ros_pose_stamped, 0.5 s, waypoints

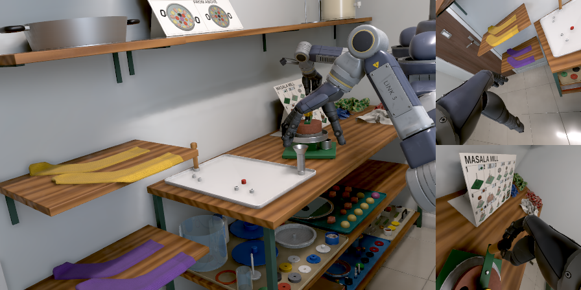R 473 -610 241, 0 0 -100, -16 -99 0, 20, tips 14 28 124, 24 63 125, 7 62 125, -11 43 56, -22 42 51. L 322 351 307, 0 0 -100, -100 0 0, 96, tips 15 12 123, 21 -106 124, 4 -106 125, -13 -107 122, -28 -104 102. Base. Camera 198 1249 567, 36 -89 -27, -93 -35 -9
right_pose: {position: {x: 0.4733, y: -0.6100, z: 0.2410}, orientation: {x: 0.997, y: -0.080, z: 0.002, w: 0.000}}
right_gripper: {position: 0.0199}
right_thumb: {thumb_x: 0.0136, thumb_y: 0.0276, thumb_z: 0.1241}
right_index: {index_x: 0.0241, index_y: 0.0628, index_z: 0.1246}
right_middle: {middle_x: 0.0065, middle_y: 0.0624, middle_z: 0.1252}
right_ring: {ring_x: -0.0105, ring_y: 0.0427, ring_z: 0.0559}
right_little: {little_x: -0.0220, little_y: 0.0420, little_z: 0.0510}
left_pose: {position: {x: 0.3223, y: 0.3507, z: 0.3075}, orientation: {x: 0.707, y: -0.707, z: -0.001, w: 0.001}}
left_gripper: {position: 0.0960}
left_thumb: {thumb_x: 0.0150, thumb_y: 0.0120, thumb_z: 0.1231}
left_index: {index_x: 0.0211, index_y: -0.1057, index_z: 0.1242}
left_middle: {middle_x: 0.0040, middle_y: -0.1062, middle_z: 0.1253}
left_ring: {ring_x: -0.0126, ring_y: -0.1069, ring_z: 0.1215}
left_little: {little_x: -0.0282, little_y: -0.1044, little_z: 0.1022}
base: {forward: 0.0000, left: 0.0000, turn_left: 0.000}

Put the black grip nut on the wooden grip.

right_pose: {position: {x: 0.4728, y: -0.6096, z: 0.2402}, orientation: {x: 0.987, y: 0.160, z: -0.001, w: 0.000}}
right_gripper: {position: 0.0309}
right_thumb: {thumb_x: 0.0141, thumb_y: 0.0221, thumb_z: 0.1245}
right_index: {index_x: 0.0243, index_y: 0.0692, index_z: 0.1248}
right_middle: {middle_x: 0.0065, middle_y: 0.0694, middle_z: 0.1256}
right_ring: {ring_x: -0.0108, ring_y: 0.0428, ring_z: 0.0558}
right_little: {little_x: -0.0212, little_y: 0.0416, little_z: 0.0509}
left_pose: {position: {x: 0.3217, y: 0.3504, z: 0.3080}, orientation: {x: 0.707, y: -0.707, z: 0.000, w: 0.002}}
base: {forward: 0.0001, left: 0.0000, turn_left: 0.000}
